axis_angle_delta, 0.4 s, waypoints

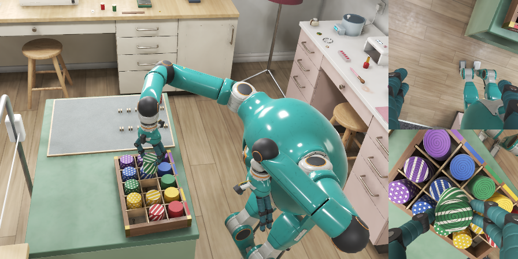R 503 -171 153, -1 1 -100, -56 83 2, 47, tips 0 -32 145, 12 32 146, -12 32 147. L 330 251 248, -1 0 -100, 0 -100 0, 126, tips 0 75 145, 12 -74 147, -12 -74 147. Base. Camera 915 924 1242, -37 -68 -63, -90 43 6

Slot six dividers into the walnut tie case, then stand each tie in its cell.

right position: 1.7 3.7 -1.2; rotation: 0.22 -0.71 -0.67 0.6; gripper: 3.3; thumb: 0.0 1.5 -0.4; index: 0.0 -1.2 -0.3; middle: 0.0 -1.4 -0.3
left position: 0.0 0.0 0.0; rotation: -0.92 0.38 -0.11 0.1
